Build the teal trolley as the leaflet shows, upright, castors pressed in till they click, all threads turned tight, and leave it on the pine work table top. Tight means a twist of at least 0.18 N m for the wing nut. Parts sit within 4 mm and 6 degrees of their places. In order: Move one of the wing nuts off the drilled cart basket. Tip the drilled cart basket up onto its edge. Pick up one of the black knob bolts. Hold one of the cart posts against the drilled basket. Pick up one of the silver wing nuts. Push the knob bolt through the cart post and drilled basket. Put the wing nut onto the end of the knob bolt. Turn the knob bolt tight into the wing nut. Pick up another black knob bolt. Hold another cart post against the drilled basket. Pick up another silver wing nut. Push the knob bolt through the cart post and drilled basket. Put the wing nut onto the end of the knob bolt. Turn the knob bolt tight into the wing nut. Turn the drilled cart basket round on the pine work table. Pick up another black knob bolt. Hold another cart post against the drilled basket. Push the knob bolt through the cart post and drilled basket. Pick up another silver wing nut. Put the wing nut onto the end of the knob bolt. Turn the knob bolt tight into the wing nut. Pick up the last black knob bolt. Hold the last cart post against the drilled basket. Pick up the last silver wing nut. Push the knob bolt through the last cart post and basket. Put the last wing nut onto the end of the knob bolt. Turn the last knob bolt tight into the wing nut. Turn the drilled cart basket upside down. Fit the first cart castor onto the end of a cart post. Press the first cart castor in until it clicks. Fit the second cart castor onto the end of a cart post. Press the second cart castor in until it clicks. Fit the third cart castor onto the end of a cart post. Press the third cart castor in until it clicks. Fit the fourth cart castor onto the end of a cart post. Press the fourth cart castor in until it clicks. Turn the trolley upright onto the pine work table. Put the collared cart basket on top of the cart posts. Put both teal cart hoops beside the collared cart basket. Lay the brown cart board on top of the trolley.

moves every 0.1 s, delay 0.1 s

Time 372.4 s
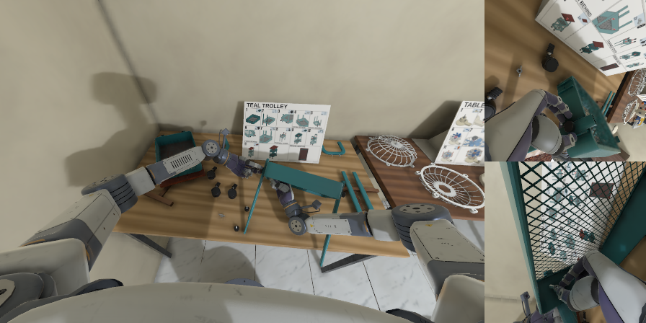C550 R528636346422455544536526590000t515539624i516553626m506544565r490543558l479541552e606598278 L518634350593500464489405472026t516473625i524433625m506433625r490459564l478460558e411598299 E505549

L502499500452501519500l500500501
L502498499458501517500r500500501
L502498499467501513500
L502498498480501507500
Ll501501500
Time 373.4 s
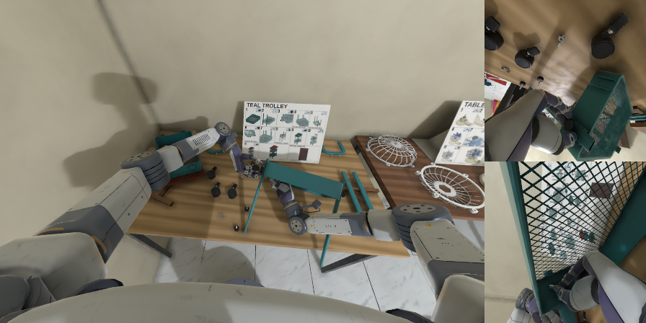C550 R528636346422455544536526590000t515539624i516553626m506544565r490543558l479541552e606598278 L518633350593500463519413546021t516471625i524435626m506435625r490460566l479461559e434588312 E505549

Li500505499m500505500
Lt500499499i499502499m500505500
Lt500497499m501500500
Lt500492498i499503499m500501499
Lt501488497i499506499m500503498r500500497l500500498
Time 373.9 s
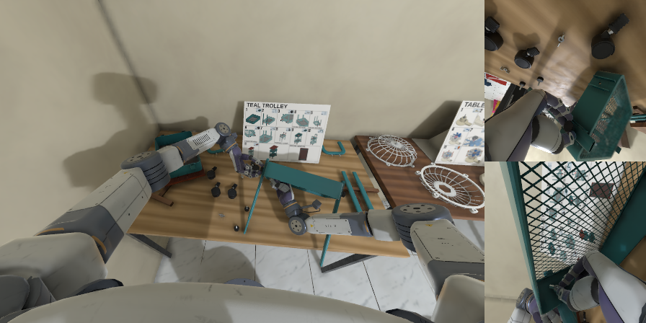C550 R528636346422455544536526590000t515539624i516553626m506544565r490543558l479541552e606598278 L518633350593500463518413546017t515470625i524439625m506438625r490460566l479461559e435588312 E505549

Lt501486496i499507498m499505497
Lm500505498r500500497l501500497
L500500500r500500497
Lr500500497l501499497
L500500500501500500500r500500497
L500500500511500496500
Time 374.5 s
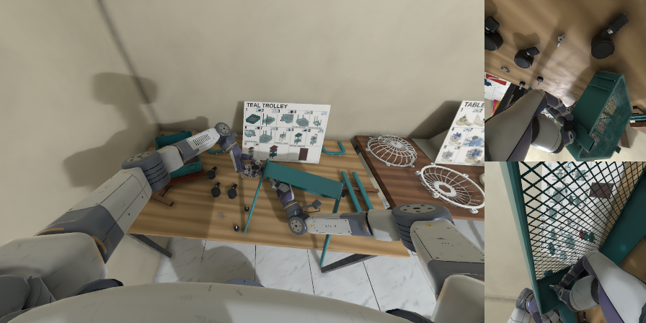C550 R528636346422455544536526590000t515539624i516553626m506544565r490543558l479541552e606598278 L518633350593500463518413546015t515468624i524439626m506439625r490460561l480461555e435588312 E505549

L500500500523500491500r500499497l500500498e469503493
Rt501505499i501493498 L500500500535500485500
L500500500544500482500
L500500500548499481500t501488497r499499498l500499499
L500500500549499480500e468524471
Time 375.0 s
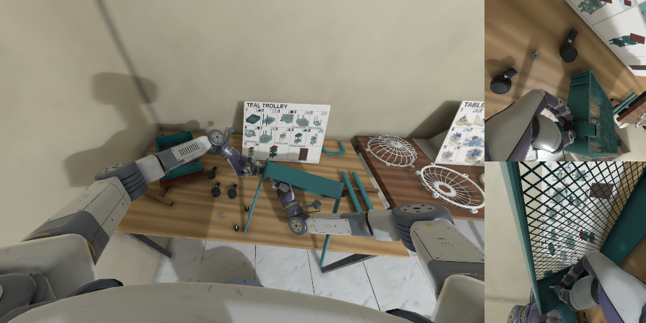C550 R528636346422455544536526590000t515539624i516553626m506544565r490543558l479541552e606598278 L518633350593500463496401489014t515468624i524439625m506439625r491459558l479460553e419592306 E505549

Rt502506498i501492497 L500500500548499480500
Rt503508497i502489496 L500499501547499481500r500498499l500499499
Rt502506498i501491497m500501499r500500499 L500499501544500482500
Ri501492497 L501500500541500483500
Ri502490496 L500500500539499484500
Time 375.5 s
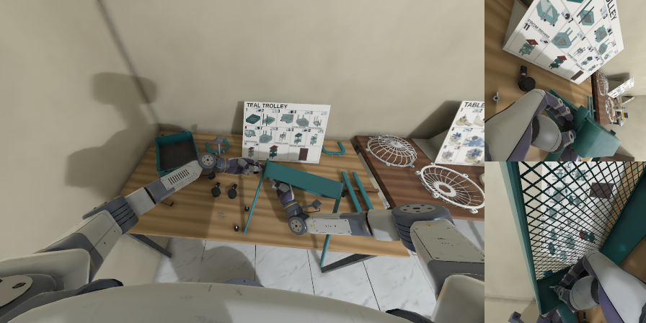C550 R528636346422455544536526590000t515540624i516553626m506545564r490543557l479541552e606598278 L518633350593500462466457416015t516469625i524439625m506439625r490457556l478458551e413615284 E505549

Ri501491497m500500499l500500499 L500500500540499484500
Rt503506498i502490497 L500501501540499484500
Rt503508498i502488496 L500501501537499485500
Rt503506498i502489496 L500500500532500486500
Rt503508498i502488496r499501499 L500499500520500491500
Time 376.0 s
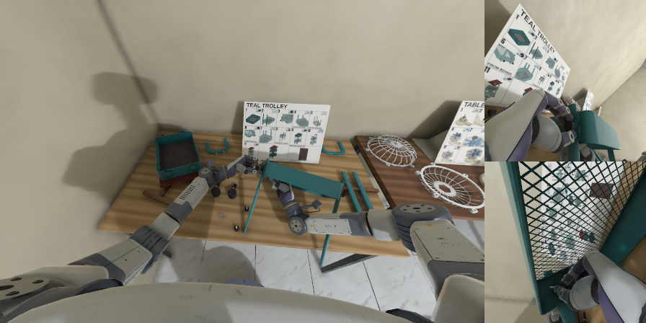C550 R528636346422455544536526590000t515540624i517553626m506545563r490543557l478541551e606598278 L518633350593500463464524410015t516469625i524439625m506440625r490457556l478458551e431627273 E505549

Rt503509497i502487495 L500499500508500497500
Ri502488496m500500499 L500499500t498487496
Rt503504498i501493497
Rt502506498i501491497m500500501 Lt498489497i499505499m500503499
Rt502505498i500492497m500500501r500499500 Lt500495499i500502500m500501500
